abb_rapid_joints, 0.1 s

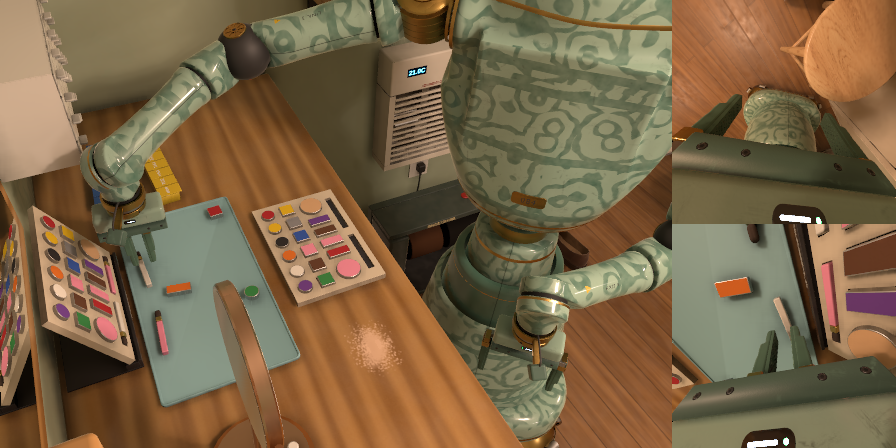R joints 64 66 -68 53 112 -90 -28, 460 -612 842, -1 1 -100, 64 -77 -1, 19. L joints 17 8 -46 94 51 -117 85, 346 59 686, 0 0 -100, 0 -100 0, 110. Torso joints 323. Base. Camera 1029 -32 1651, -67 -25 -70, -36 93 1
T_ROB_R: MoveAbsJ [64.0,65.8,-68.0,53.0,111.8,-90.2,-27.6], vmax, fine, tool0;
T_ROB_R: g_MoveTo 18.8;
T_ROB_L: MoveAbsJ [17.2,7.6,-45.5,93.6,51.2,-116.7,84.9], vmax, fine, tool0;
T_ROB_L: g_MoveTo 110.0;
Set_torso [323.5];
Set_base [0.0,0.0,0.0];

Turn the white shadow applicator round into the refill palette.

T_ROB_R: MoveAbsJ [64.0,64.3,-67.1,50.3,110.3,-89.7,-35.9], vmax, fine, tool0;
